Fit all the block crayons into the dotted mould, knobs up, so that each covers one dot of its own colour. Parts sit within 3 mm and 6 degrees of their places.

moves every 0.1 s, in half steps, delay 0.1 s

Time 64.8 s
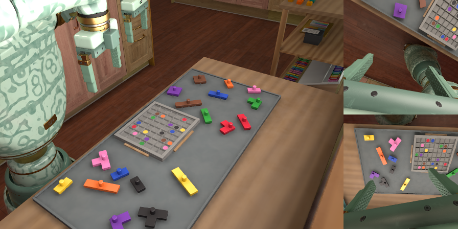C539 R457596407500600500534500594110e417542347 L468610502501600500467500406110e437571566

hold
B500503498
B500509494
L500500502 B501518489
R501500504 B502528483
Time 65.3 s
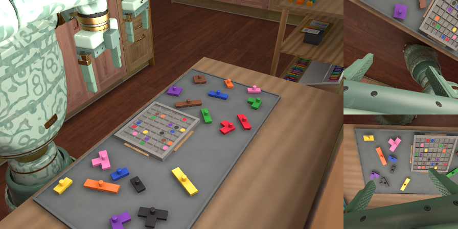C539 R457596408500600500535500594110e417542348 L469610503501600500466500406110e438571567

B503537478
B503543473
B504548470
B504552467
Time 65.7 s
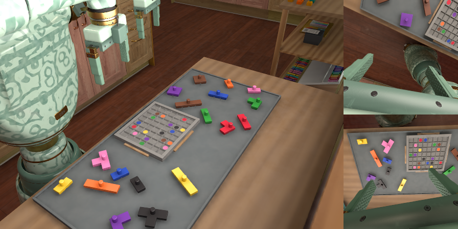C539 R461596416500600500541500591110e417542357 L479610510501600500459500409110e451571575

B504555466
B504555466
B505553467
B504550469
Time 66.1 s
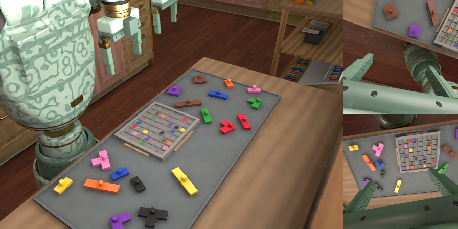C539 R467596428500600500549500587110e417542373 L495610519501600499451500413110e472571586

B503545472
B503538477
B502530482
B501522487
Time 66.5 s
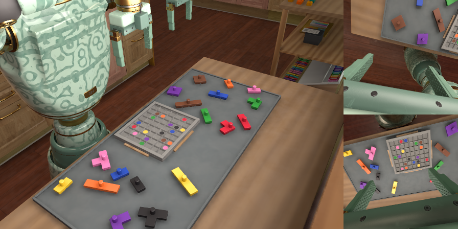C539 R473596436500600500556500583110e419542386 L508610525501600499444500417110e491571594

B501513492
hold
hold
hold
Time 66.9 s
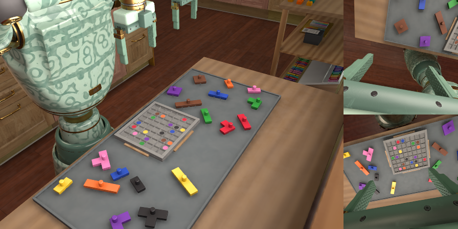C539 R475596438500600500558500582110e420542390 L511610526501600499443500418110e498571596

R498498500
hold
hold
hold
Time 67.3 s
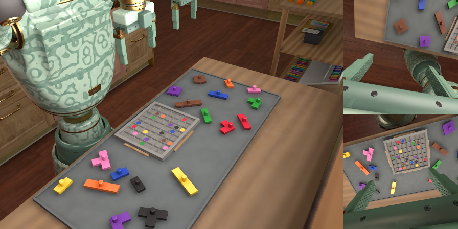C539 R475596437500600500558500582110e420542390 L511610526501600499443500418110e498571596

hold
R500510500e502510498 L500510500e506520497
R502528500e507528493 L502526500e511546495
R502544498e511544491 L502542500e513566492
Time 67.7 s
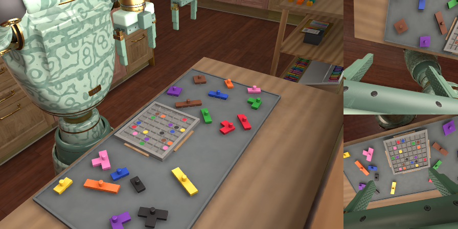C539 R474598437500600500558500582110e420542390 L511611526501600499443500418110e498572596

R502546498e511546489 L502546498e513568494
R498538500e509542489 L498542500e509562495
R496524502e509528491 L496526502e504542498
R494508503 Le500520500
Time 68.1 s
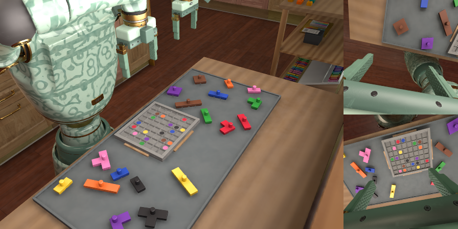C539 R475607437500600500558500582110e422552387 L511621526501600500443500418110e500586595

R496498502
hold
hold
hold
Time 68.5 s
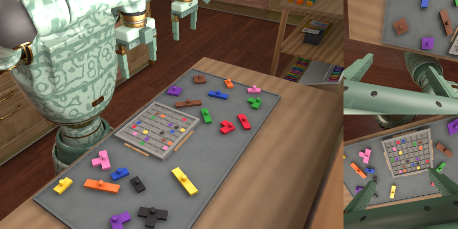C539 R474607437500600500558500582110e422553387 L511621526501600499443500418110e500588595

R500508498500506500500
R501518496500514500496 L498498500
R505534489500528502500
R508546483500540502496
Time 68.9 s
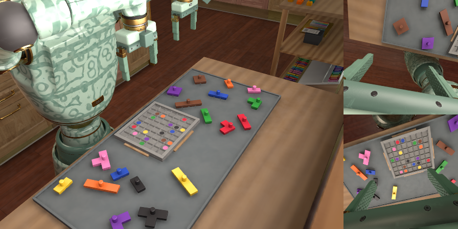C539 R475609437500600500563500578106e423554387 L511621526501600499443500418110e500588595

R510556481500548500500
R509562479500552498496
R509566479500554500500
R509566479500552500496
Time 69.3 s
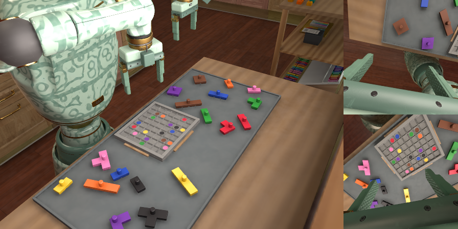C539 R477621432500600500586500551098e424561384 L511621526501600499443500418110e501588595

R510560483500546500500
R508552485500540500496
R505538489500526498500
R501524494500514498496
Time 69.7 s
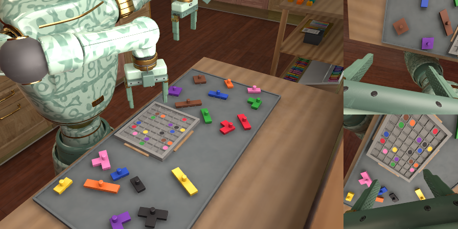C539 R479633429499600501598501522090e426569381 L511621526501600499443500418110e501588595

R500512498
R498504500500502500496
hold
R498498502500500500496
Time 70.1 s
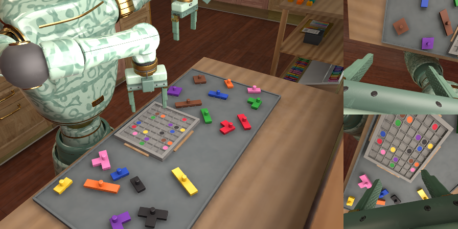C539 R479636428500600500598500518082e426571380 L511621526501600499443500418110e501588595

hold
R500498500500500500496
hold
R501500496500500500496
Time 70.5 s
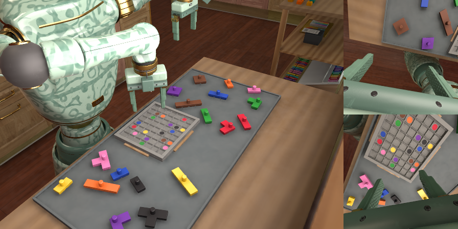C539 R479636428500600500598500518074e426571380 L511621526501600499443500418110e501588595

R510500483498502500500
R520500465498504500496
R533498443500508500500
R539502428500510500496
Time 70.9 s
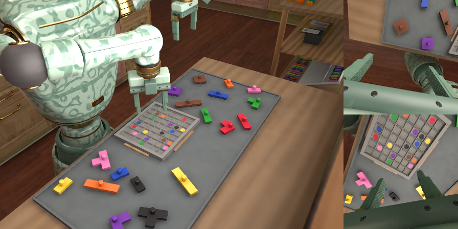C539 R482636424500600500599500516066e426571380 L511621526501600499443500418110e501588595

R542512422500510500500
R544524422500510498496
R546542422498510498500
R546556422498510498496
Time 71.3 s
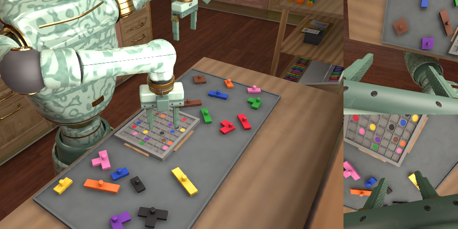C539 R491639408500600501600500508058e426574379 L511621526501600499443500418110e501588595

R544566422498512500500
R543568426500512500496
R538566433500510498500
R531558446498506498496
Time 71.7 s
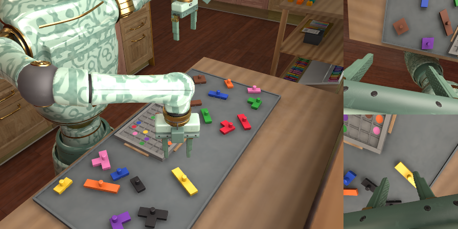C539 R501653392499600501600501500050e430583381 L511621526501600499443500418110e501588595

R522544465498504498500
R512528482498502498496
R503514496
R500502498500500498496
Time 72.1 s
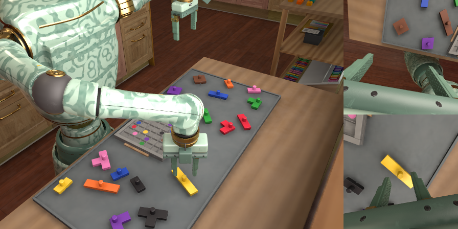C539 R505661385499600500600501497042e434590384 L511621526501600499443500418110e501588595

hold
R500498500500500500496
hold
hold
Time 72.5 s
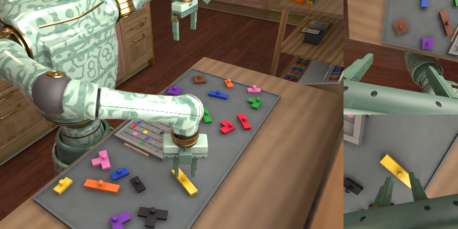C539 R505661385500600500600500497034e434590384 L511621526501600499443500418110e501588595

hold
R496512501500500500496
R494524499
R496532499500500500496
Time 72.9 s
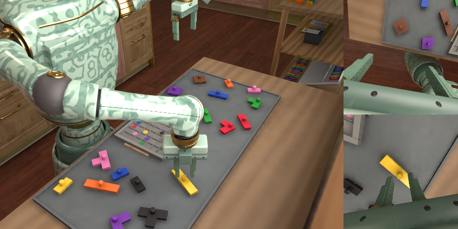C539 R504663385500600500600500497030e434591384 L511621526501600499443500418110e501588595

R498530500
R498524502500500500496
R498514500
R498510500500500500497
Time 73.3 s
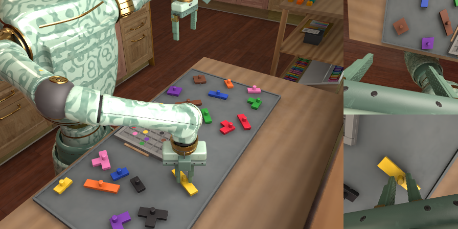C539 R504667385500600500600500497022e434594384 L511621526501600499443500418110e501588595

hold
R498510500500500500496
hold
R498510500500500502496
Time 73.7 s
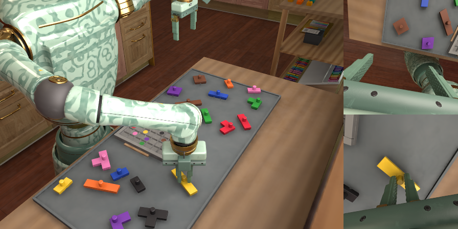C539 R504667385500600500600500497016e434594384 L511621526501600499443500418110e501588595

hold
R498510500500500500497
hold
R498510500500500500497
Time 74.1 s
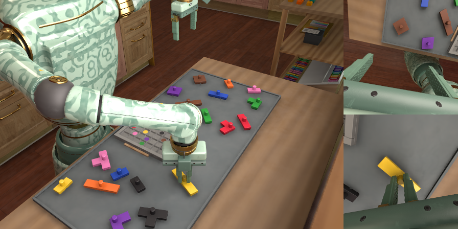C539 R504667385500600500600500497013e434594384 L511621526501600499443500418110e501588595

R498510500500500502497
R498510500500500502497
R498510500500500500497
R498510500500500500497
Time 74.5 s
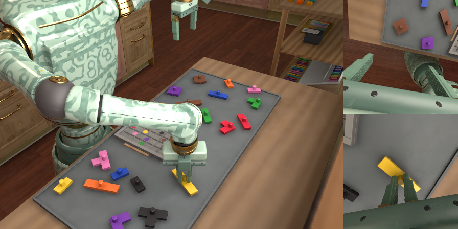C539 R504667385500600500600500497013e434594384 L511621526501600499443500418110e501588595

hold
R498504500
R498492500
R499474504500502500500
R499452510500506500500
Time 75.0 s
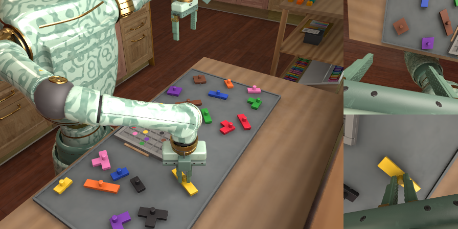C539 R504667385500600500600500497013e434594384 L511621526500600499443500418110e501588595

R500442532500518500500
R502446564500536500500
R504460592500552500500
R506476608500560500500
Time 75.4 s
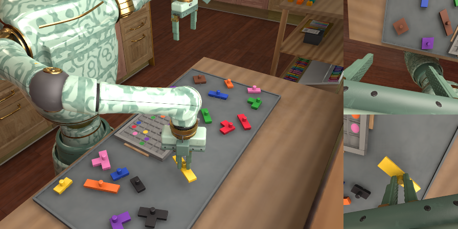C539 R504657392500600500599500484013e434587384 L511621526501600499443500418110e501588595

R504490612500564500500
R504498614502566500500
R504500614502568500500
R504502614500566500500
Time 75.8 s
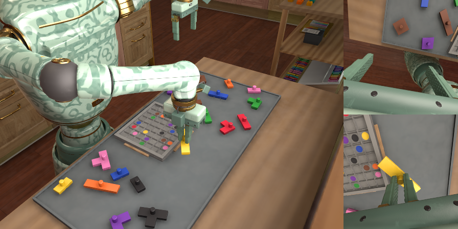C539 R505654414500600500582500443013e439586389 L511621526501600499443500418110e501588594

R503506606500562500500
R502514595500556500500
R501518572502542500500
R501516542502526500500
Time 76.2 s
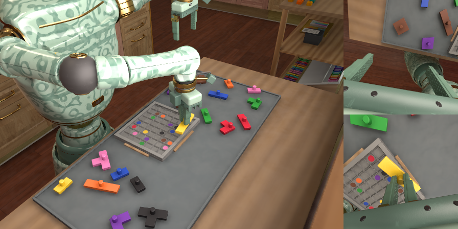C539 R506656436500600499550500413013e446588399 L511621526501600499443500418110e501588594

R500508518500512500500
R499504506500504500500
hold
hold
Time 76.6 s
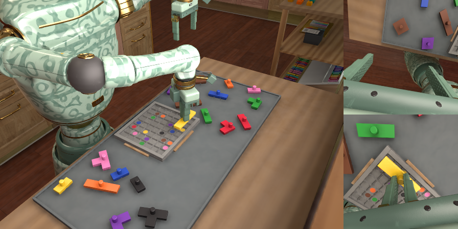C539 R507658442500600500539500408013e448590403 L511621526501600499443500418110e501588594

hold
R498508500
R496518502
R496522502
R498518500
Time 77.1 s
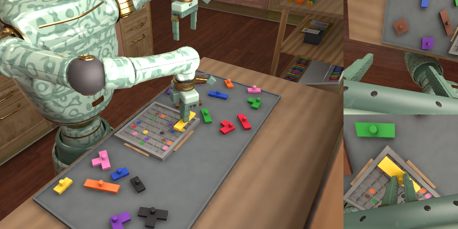C539 R506660442500600500539500408013e448592402 L511621526501600499443500418110e501588595

R500514498
R500512500
R498510500
R498508500e498514498
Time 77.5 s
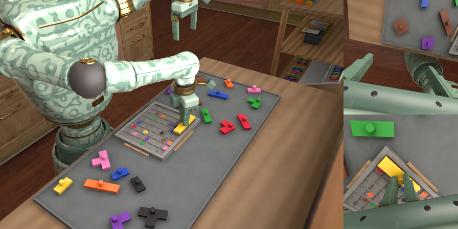C539 R506663442500600500539500408012e448594403 L511621526501600499443500418110e501588595

R500508500
R500510500
R500508502
R498504500500500500497
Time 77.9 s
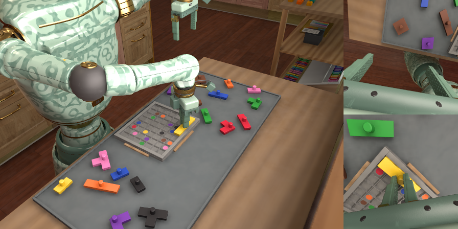C539 R506665442500600500539500408012e448596403 L511621526501600499443500418110e500588595

hold
hold
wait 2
R498504500500500500505
hold
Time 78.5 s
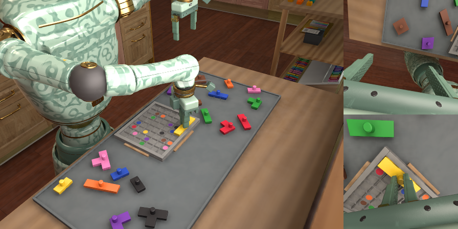C539 R506665442500600500539500408014e448596403 L511621526501600499443500418110e500588595

hold
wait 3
R500486500
R498468498
R495452491
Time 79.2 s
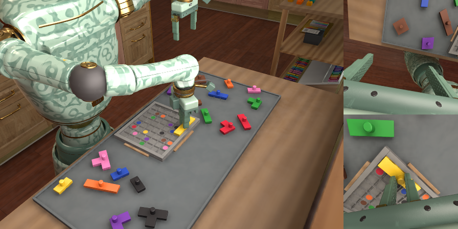C539 R506665442500600500539500408017e448596403 L511621526501600499443500418110e500588595

R485454478500498500516
R470468451500494500500
R454488427500492500500
R446498412500492502500
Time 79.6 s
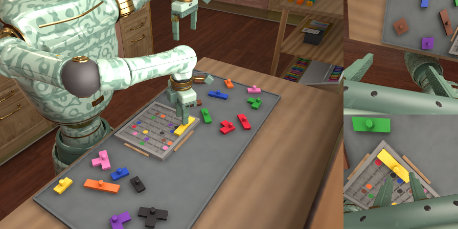C539 R503656438500600500540500409033e444590397 L511621526501600499443500418110e500588595

R444500406500492502500
R444498406500490500500
R442500407500490500500
R441500405500492502500
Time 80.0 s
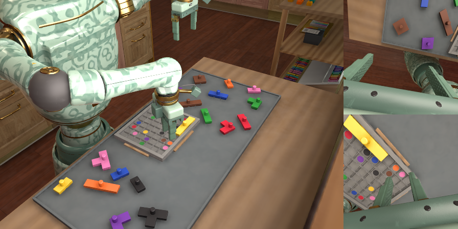C539 R492656419501600500546500411033e431588381 L511621526500600499443500418110e500588595

R442500407500492502500
R444502406500490502500
R444506408500490500500
R449516416500492500500
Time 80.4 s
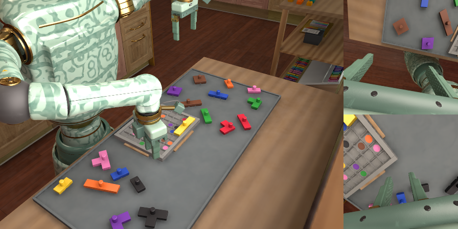C539 R480656399500600500552500415033e416586370 L511621526500600499443500418110e500588595

R457524429498494500500
R472524455498496502500
R483518476
hold
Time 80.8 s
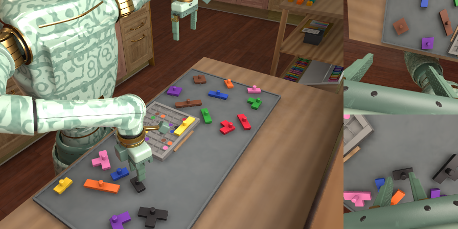C539 R472661384500600500556500417033e404588365 L511621526501600499443500418110e500588595

R498502498500500500500
hold
hold
R502508500500500500496
R502518498
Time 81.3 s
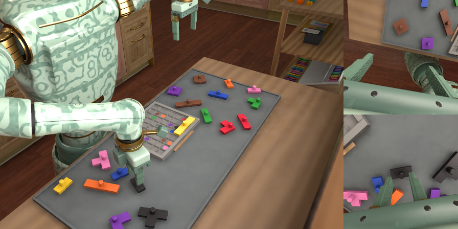C539 R471662383500600500556500417033e404588364 L511621526501600499443500418110e500588595

R502526498
R500526500
R500518502
R500510500
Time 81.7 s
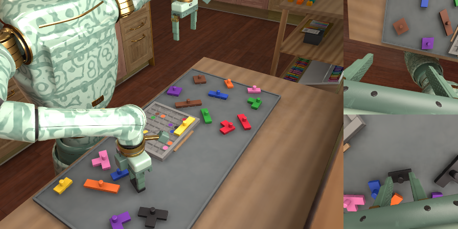C539 R471667383499600500556501417033e405591365 L511621526501600499443500418110e500588595

R500504500500500498496
hold
R498504500500500500496
hold
